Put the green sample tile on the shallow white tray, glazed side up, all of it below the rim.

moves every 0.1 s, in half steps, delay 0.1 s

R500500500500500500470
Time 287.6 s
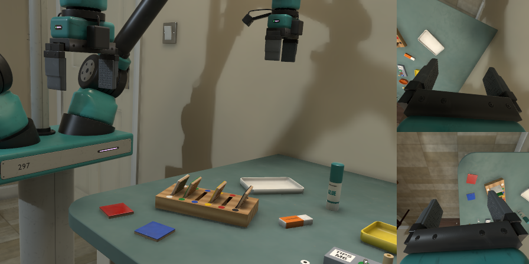C510 R449510415500600500559500581094 L554493507500600500560500580094

R508506503499498499500
R523514506496496493500
R542524511493494487500
R562536517490490482500
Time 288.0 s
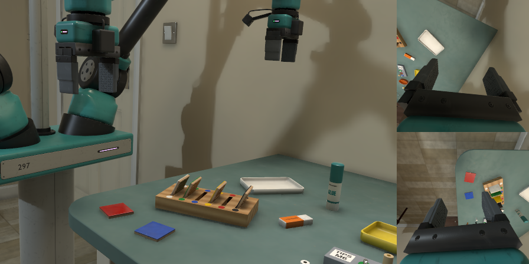C510 R453512416503600497557500582068 L554493507500600500560500580094

R578546522487488476500
R583550522486488474500
R581546522486488474500
R571538520489488477500
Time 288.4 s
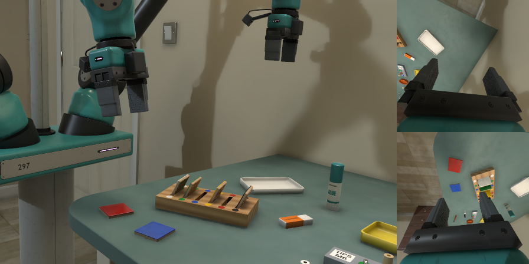C510 R470522421520597489550499587064 L554493507500600500560500580094

R564534519490490479500
R558534516490492482500
R547530513493492484500
R544528513494492486500
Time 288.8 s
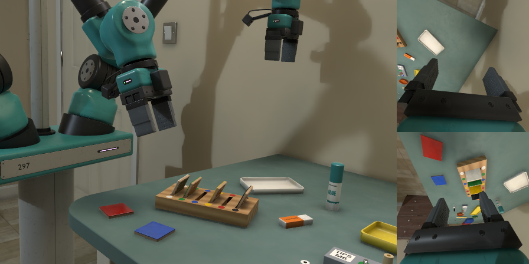C510 R483529425534592484544500590064 L554493507500600500560500580094

R544528513494492486500
R544538507493494487500
R542552503494494489500
R535552502497496492500
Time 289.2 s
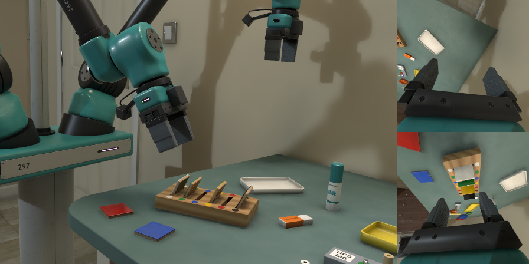C510 R493537427544588481539500592064 L554493507500600500560500580094

R521540499
R511524497
hold
hold
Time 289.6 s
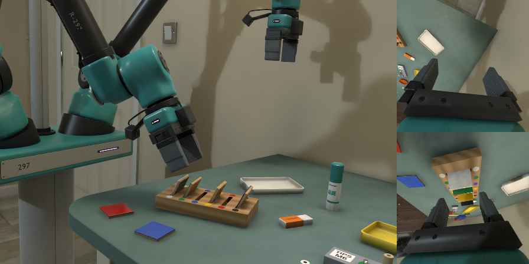C510 R497545427546587481538500593064 L554493507500600500560500580094

R501502499
R510512496499500499500
R520522492
R523526492
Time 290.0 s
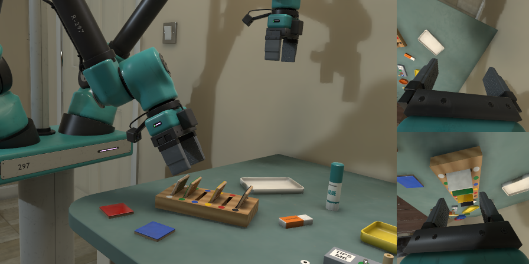C510 R498546426547586481538500593064 L554493507500600500560500580094

R518526493
R514524494
R510518496500500500481
R507512499
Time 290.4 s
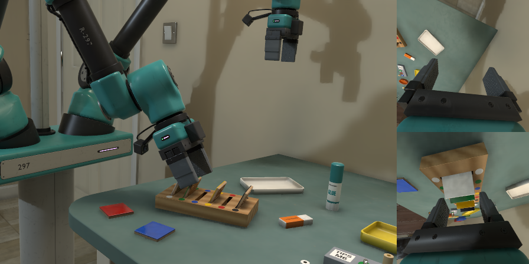C510 R502552425547586481538500593064 L554493507500600500560500580094

R504504499
hold
R500500500
hold
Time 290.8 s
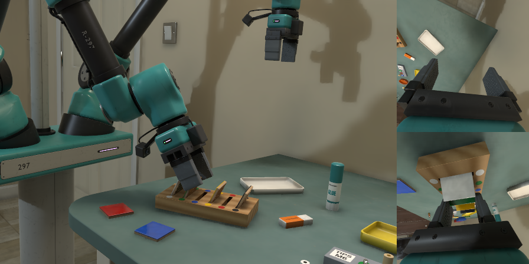C510 R503553425547586481538500593047 L554493507500600500560500580094

hold
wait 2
R506488497
R511472494
R517460494
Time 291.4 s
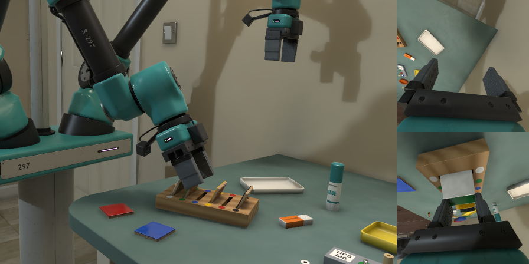C510 R504551424547586481538500593047 L554493507500600500560500580094

R521452493
R523450494501506501500
R524452496504512504500
R524456499506514506500
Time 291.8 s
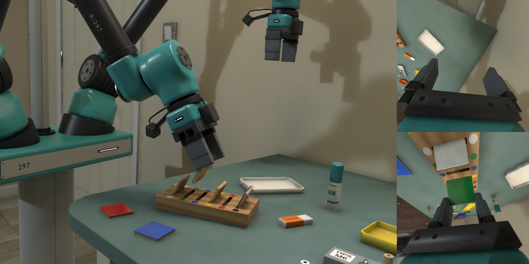C510 R508541423545587480540499591047 L554493507500600500560500580094

R532466513507520507500
R544486533510526510500
R549500547514530511500
R549508550514532511500
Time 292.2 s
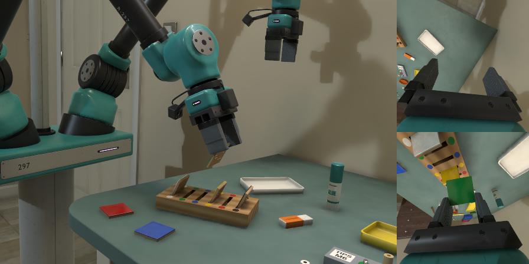C510 R516536428537591481555496584047 L554493507500600500560500580094

R551508551513532513500
R549508553513532513500
R549508553514532511500
R549508550514532511500
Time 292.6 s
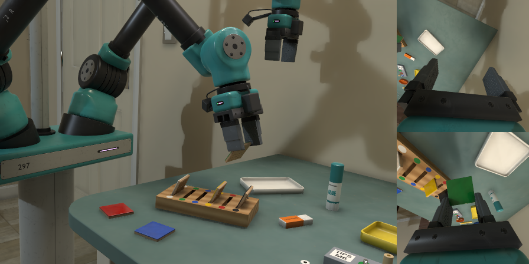C510 R527537439524596483574493567047 L554493507500600500560500580094

R549508550513530513500
R549508553513530513500
R548510551514532511500
R546514550514532511500
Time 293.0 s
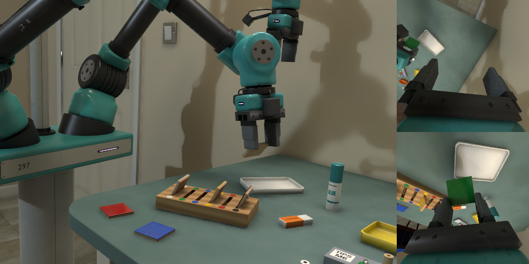C510 R537539451512599489588495547047 L554493507500600500560500580094

R539530540514530511500
R528548531513528510500
R518554518510524507500
R506542506507514504500
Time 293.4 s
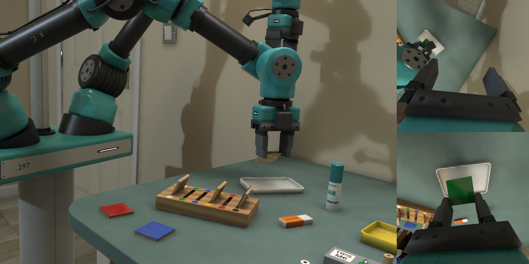C510 R545547459502600498597499525047 L554493507500600500560500580094

R500526500503508503500
hold
hold
hold
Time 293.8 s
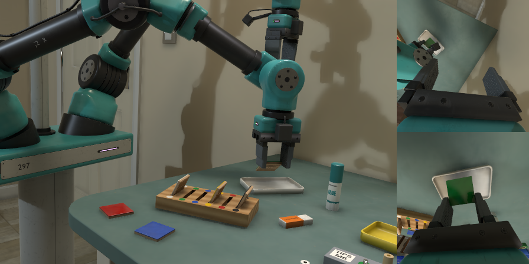C510 R545552459500600500598500520047 L554493507500600500560500580094

R504516501
R506534503
R504538499
R503530494
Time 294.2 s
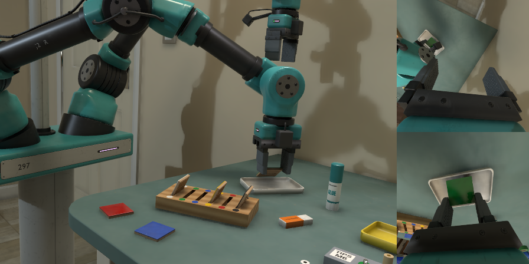C510 R546556460500600500598500520047 L554493507500600500560500580094

R503526492
R501526490
R500528492
R500526494
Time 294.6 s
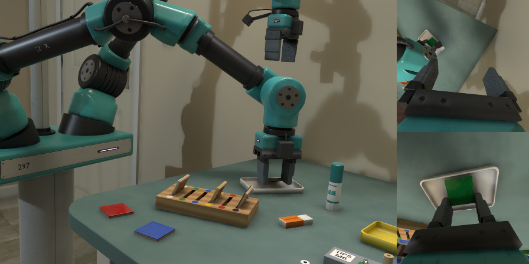C510 R546562458500600500598500520048 L554493507500600500560500580094

R500516497
R500508500500500500500
R500504500
hold
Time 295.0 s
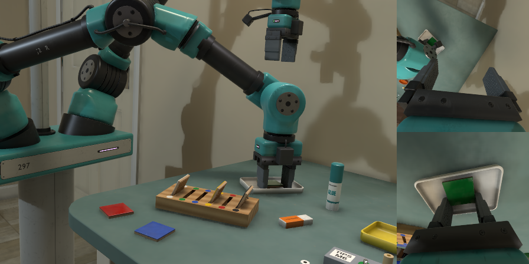C510 R546564457500600500598500520047 L554493507500600500560500580094

R500502500500500500506
hold
hold
hold
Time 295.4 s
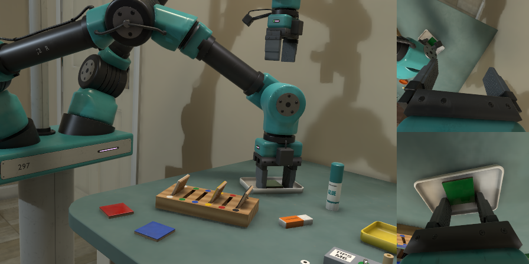C510 R546564457500600501598500520053 L554493507500600500560500580094

R500498500
R500488500
R500474500
R500454500
R500440500500500500540
